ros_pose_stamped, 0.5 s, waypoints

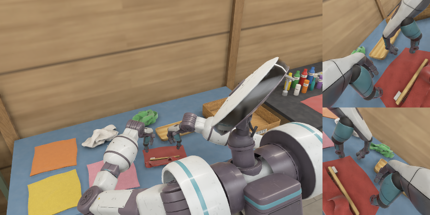R 757 -78 844, -2 0 -100, 99 14 -2, 45, tips 21 25 153, 30 91 154, 6 91 155. L 799 81 852, 0 0 -100, -81 59 0, 45, tips 22 -25 154, 30 -91 155, 6 -91 155. Base. Camera -342 420 1898, 78 -30 -55, -38 -92 -4
right_pose: {position: {x: 0.7572, y: -0.0782, z: 0.8441}, orientation: {x: -0.656, y: -0.755, z: 0.005, w: 0.007}}
right_gripper: {position: 0.0451}
right_thumb: {thumb_x: 0.0213, thumb_y: 0.0252, thumb_z: 0.1532}
right_index: {index_x: 0.0297, index_y: 0.0906, index_z: 0.1544}
right_middle: {middle_x: 0.0060, middle_y: 0.0910, middle_z: 0.1547}
left_pose: {position: {x: 0.7994, y: 0.0811, z: 0.8523}, orientation: {x: 0.451, y: -0.892, z: 0.002, w: 0.001}}
left_gripper: {position: 0.0455}
left_thumb: {thumb_x: 0.0216, thumb_y: -0.0250, thumb_z: 0.1537}
left_index: {index_x: 0.0297, index_y: -0.0908, index_z: 0.1548}
left_middle: {middle_x: 0.0057, middle_y: -0.0909, middle_z: 0.1547}
base: {forward: 0.0000, left: 0.0000, turn_left: 0.000}

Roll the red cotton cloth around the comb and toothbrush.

right_pose: {position: {x: 0.7568, y: -0.0776, z: 0.8399}, orientation: {x: -0.660, y: -0.752, z: 0.005, w: 0.004}}
right_gripper: {position: 0.0452}
right_thumb: {thumb_x: 0.0213, thumb_y: 0.0249, thumb_z: 0.1532}
right_index: {index_x: 0.0295, index_y: 0.0909, index_z: 0.1541}
left_pose: {position: {x: 0.8008, y: 0.0802, z: 0.8477}, orientation: {x: 0.453, y: -0.892, z: 0.006, w: -0.002}}
left_gripper: {position: 0.0456}
left_thumb: {thumb_x: 0.0214, thumb_y: -0.0250, thumb_z: 0.1537}
left_index: {index_x: 0.0297, index_y: -0.0908, index_z: 0.1550}
left_middle: {middle_x: 0.0057, middle_y: -0.0910, middle_z: 0.1546}
base: {forward: -0.0001, left: 0.0000, turn_left: 0.000}
